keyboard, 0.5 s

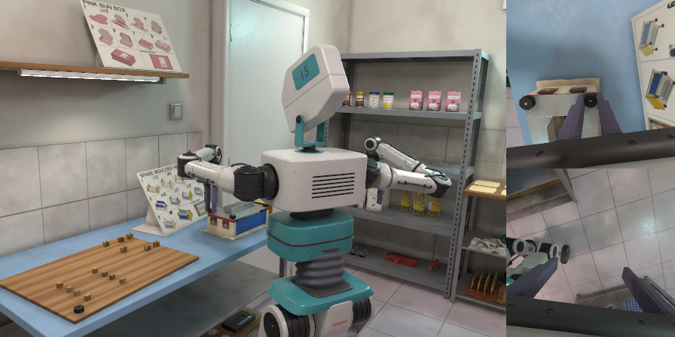R 508 463 1696, 0 100 0, 88 0 48, 128. L -172 524 1743, 0 100 0, -86 0 51, 24. Base. Camera 635, 1 19 98, 100 -3 0

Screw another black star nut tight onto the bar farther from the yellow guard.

L> e59 x24
